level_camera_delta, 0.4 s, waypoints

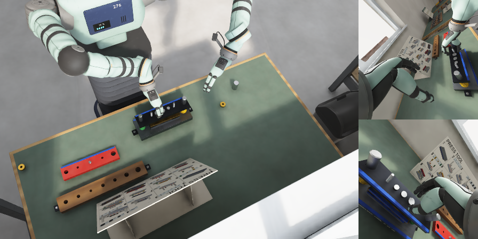R -46 1109 596, 1 100 -4, 44 -4 -90, 30, tips 13 18 105, 20 61 106, 6 61 105. L 162 965 642, -13 98 -11, 46 16 88, 69, tips 13 2 105, 20 -80 105, 5 -81 105. Base. Camera 1229, 4 89 45, 100 -4 0

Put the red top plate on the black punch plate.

R491482494500500500522t500487500i500513500m500513500 L500500500500500500499t500501500i500499500m500500500 B500500500
